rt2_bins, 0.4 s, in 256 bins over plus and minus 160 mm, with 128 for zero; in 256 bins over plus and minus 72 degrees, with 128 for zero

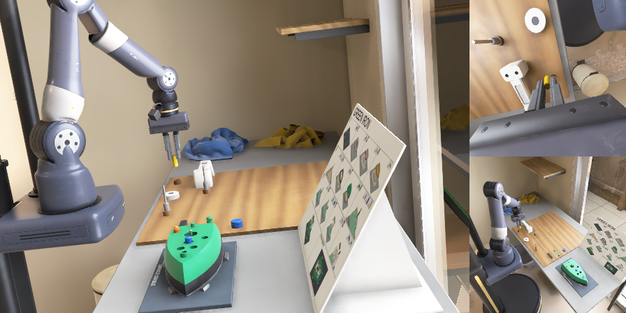R 314 220 904, 1 1 -100, -100 0 -1, 12. Base. Camera 591 -1496 1269, -6 97 -22, 99 3 -12

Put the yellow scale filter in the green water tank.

0 143 59 141 128 128 128 254 128 128 128
